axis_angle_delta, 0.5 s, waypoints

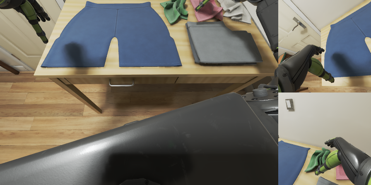R 579 -448 939, 51 51 -69, 86 -25 44, 96, tips 15 -12 123, 21 106 124, 4 106 125, -13 107 122, -28 104 102. L 527 186 954, 0 0 -100, -100 0 0, 96, tips 15 12 123, 21 -106 124, 4 -106 125, -13 -107 122, -28 -104 102. Base. Head -17 66. Camera 78 -20 1227, 39 -12 -91, -30 -96 0

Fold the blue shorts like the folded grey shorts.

right position: 8.6 14.9 -7.9; rotation: -0.71 0.00 0.71 34.0
left position: 0.0 0.0 0.0; rotation: -0.93 -0.33 -0.16 0.1
base: 0.0 0.0 0.0
